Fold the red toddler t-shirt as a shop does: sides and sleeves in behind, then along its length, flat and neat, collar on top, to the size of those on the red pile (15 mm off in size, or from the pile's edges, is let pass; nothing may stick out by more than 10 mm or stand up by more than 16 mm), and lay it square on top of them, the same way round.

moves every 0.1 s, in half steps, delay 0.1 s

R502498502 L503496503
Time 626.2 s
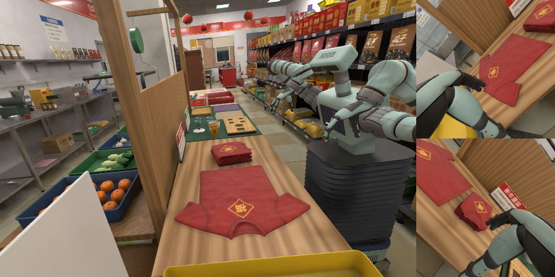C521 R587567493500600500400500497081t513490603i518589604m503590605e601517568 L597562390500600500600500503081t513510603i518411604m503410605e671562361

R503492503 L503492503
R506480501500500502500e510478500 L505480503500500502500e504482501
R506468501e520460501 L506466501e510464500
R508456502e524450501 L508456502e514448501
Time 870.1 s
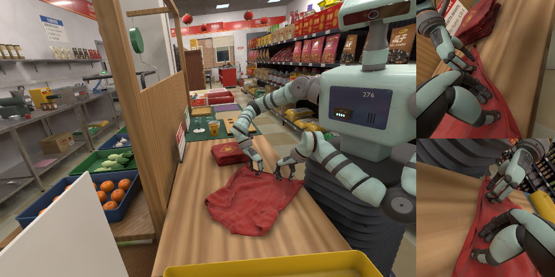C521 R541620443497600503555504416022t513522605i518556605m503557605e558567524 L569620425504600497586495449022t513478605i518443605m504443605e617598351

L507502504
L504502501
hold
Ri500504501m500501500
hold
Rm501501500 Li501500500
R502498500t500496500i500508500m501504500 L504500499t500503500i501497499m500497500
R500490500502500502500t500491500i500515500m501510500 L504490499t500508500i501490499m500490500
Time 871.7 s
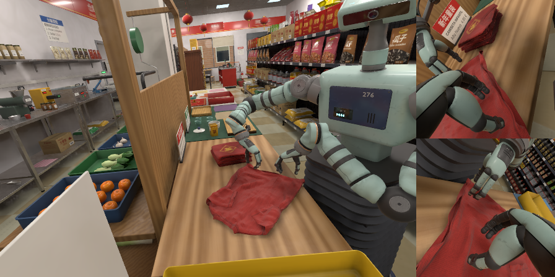C521 R535605436497600503554505416040t513513605i518566605m504566605e549561519 L572611424504600497585495448046t513489605i518431605m503431605e617597351

R469468448 L513486487
R473476447496500499500 L513490487i500501500
R478482446497500497500 L513492489
R483490447497500497500 L511494488
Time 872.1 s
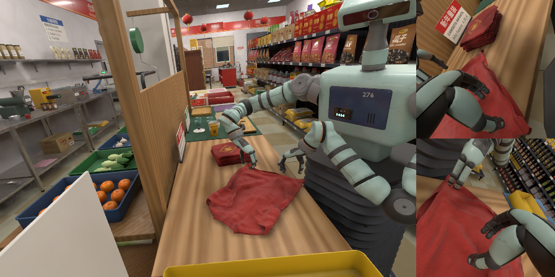C521 R528600423500600501554501416040t513513605i518566605m504566605e542562508 L574609421504600497585495448046t513490605i518431605m503431605e618598349

R489494448497500497500 L509494490
R491496449496500499500 L509496490
R491498449496500499500 L508496492
R492500447497500497500 L508496492
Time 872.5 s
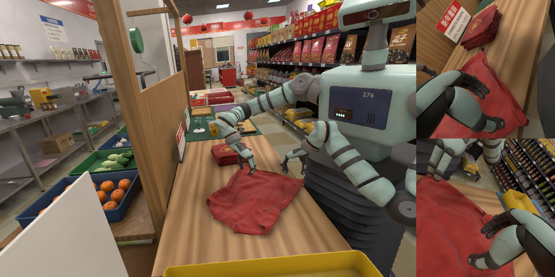C521 R525600413502600499554498416040t513513605i518566605m504566605e538564497 L575609419504600497585495448046t513490605i518432605m503431605e619598348

R494500445495500497500 L509498490
R495502443495502497500 L509498490
R495504441495502497500 L508496492
R497506440495500497500 L508496492
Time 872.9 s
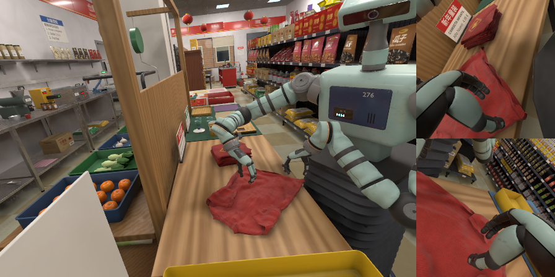C521 R523602398506600495554493416040t513513605i518566605m504566605e536567486 L577609417504600497585495448046t513490605i518432605m503431605e620598346

R499506442495500497500 L508496492
R500508445495500497500 L506498493
R501510451497500497500 L505498495
R503508462497500497500 L505498495
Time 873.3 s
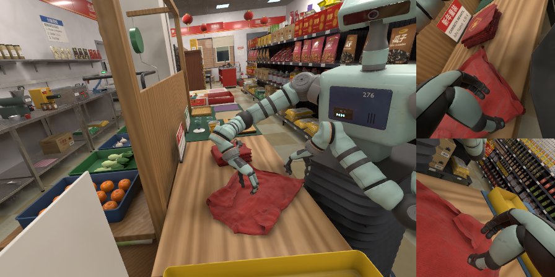C521 R523604388509599492554489417040t513513605i518566605m504566605e536569474 L578609415504600497585495448046t513490605i518432605m503431605e621598345

R504504474
R503500488
hold
hold
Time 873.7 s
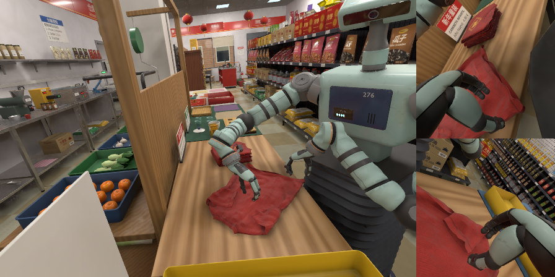C521 R523605384509599491554488417040t513513605i518566605m504566605e536570471 L578609415504600497585495448046t513490605i518432605m503431605e621598345

R505500497500504500500 L504500501
R508504494500508500500 L504502501500502500500
R511508488502510500500 L504506501500504502500
R511512486502512500500 L506510501502504502500
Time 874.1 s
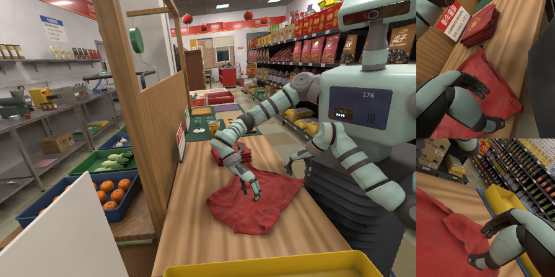C521 R524607383509599492549488413040t513513605i518566605m504566605e536571471 L578610415503600496584495447046t513490605i518432605m503431605e622599344

R512516484502514500500 L506514501502504502500
R514518485503514503500 L506516501502504500500
R511520488503512503500 L506516501502506500500
R510520490503510503500 L506516501
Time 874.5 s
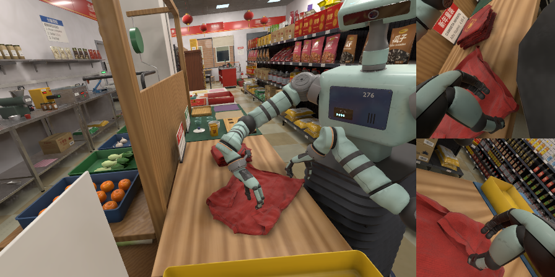C521 R526611380507599493541491409040t513513605i518566605m504566605e538573470 L579614416503600497583496444046t513490605i518432605m503431605e624599342

R508522492503508503500 L504516501500504500500
R508522494503506503500 L504518501500506500500
R507522495503506503500 L502516500
R505520495 L502514500500504500500
